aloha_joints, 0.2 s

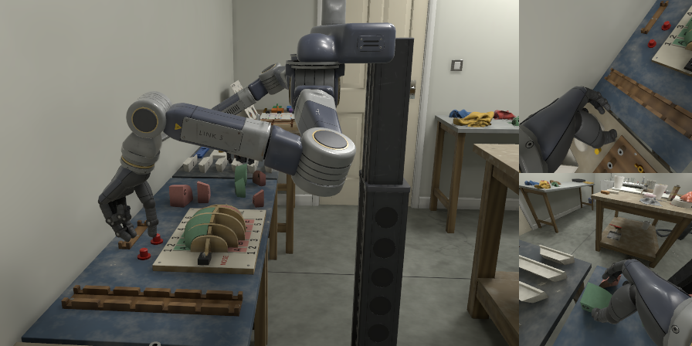R joints 62 82 -120 67 74 -101 -161, 349 -552 82, 1 -50 -87, -100 -2 0, 62, tips 15 9 125, 23 85 125, 6 85 125, -10 40 66, -21 39 60. L joints 88 74 -75 89 82 -83 -22, 413 459 202, -24 9 -97, -91 33 26, 40, tips 15 -19 125, 24 -74 126, 6 -74 126, -10 -40 66, -21 -39 60. Torso joints 679. Base. Camera 114 1268 553, 8 -96 -27, -100 -8 -1
[1.532, 1.292, -1.312, 1.553, 1.429, -1.455, -0.389, 0.41, 0.015, -0.019, 0.125, 0.024, -0.074, 0.126, 0.006, -0.074, 0.126, -0.010, -0.040, 0.066, -0.021, -0.039, 0.060, 1.081, 1.433, -2.103, 1.173, 1.291, -1.758, -2.811, 0.64, 0.015, 0.009, 0.125, 0.023, 0.085, 0.125, 0.006, 0.085, 0.125, -0.010, 0.040, 0.066, -0.021, 0.039, 0.060, 0.679, 0.000, 0.000, 0.000]

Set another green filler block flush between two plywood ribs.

[1.532, 1.292, -1.312, 1.553, 1.429, -1.455, -0.389, 0.41, 0.015, -0.019, 0.125, 0.024, -0.074, 0.126, 0.006, -0.074, 0.126, -0.010, -0.040, 0.066, -0.021, -0.039, 0.060, 1.083, 1.432, -2.103, 1.175, 1.291, -1.758, -2.810, 0.64, 0.015, 0.009, 0.125, 0.023, 0.084, 0.125, 0.006, 0.085, 0.125, -0.010, 0.041, 0.065, -0.021, 0.039, 0.059, 0.679, 0.000, 0.000, 0.000]
